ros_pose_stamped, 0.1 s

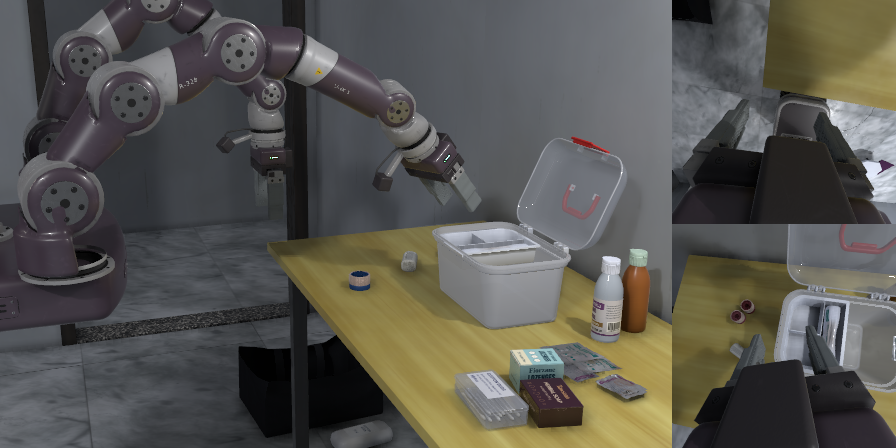R 703 -112 881, 62 15 -77, 30 -95 5, 60. L 451 206 808, 0 0 -100, 0 -100 0, 94. Camera 62 -1403 1255, 30 91 -28, 95 -31 -1
right_pose: {position: {x: 0.7032, y: -0.1116, z: 0.8810}, orientation: {x: -0.929, y: -0.151, z: -0.337, w: 0.026}}
right_gripper: {position: 0.0602}
left_pose: {position: {x: 0.4509, y: 0.2063, z: 0.8081}, orientation: {x: -1.000, y: 0.000, z: 0.001, w: 0.000}}
left_gripper: {position: 0.0940}

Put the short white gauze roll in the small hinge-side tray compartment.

right_pose: {position: {x: 0.6901, y: -0.0752, z: 0.8818}, orientation: {x: -0.921, y: -0.227, z: -0.314, w: 0.041}}
left_pose: {position: {x: 0.4508, y: 0.2062, z: 0.8081}, orientation: {x: -1.000, y: 0.000, z: 0.000, w: 0.000}}
